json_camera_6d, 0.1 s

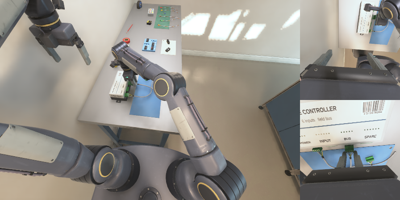R -93 -107 759, 20 56 81, 14 -83 54, 21. L -290 -150 454, 0 55 84, 99 11 -7, 110. Camera 1473, 0 -54 -84
{"right": {"position": [-0.093, -0.107, 0.759], "rotation": [-0.971, -0.002, 0.240, 0.135, -0.830, 0.541], "gripper": 0.021}, "left": {"position": [-0.290, -0.150, 0.454], "rotation": [0.130, -0.831, 0.541, 0.991, 0.109, -0.071], "gripper": 0.110}}

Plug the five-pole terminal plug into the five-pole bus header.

{"right": {"position": [-0.095, -0.108, 0.758], "rotation": [-0.971, -0.002, 0.240, 0.135, -0.830, 0.541], "gripper": 0.000}, "left": {"position": [-0.290, -0.150, 0.454], "rotation": [0.130, -0.831, 0.540, 0.991, 0.110, -0.070], "gripper": 0.110}}
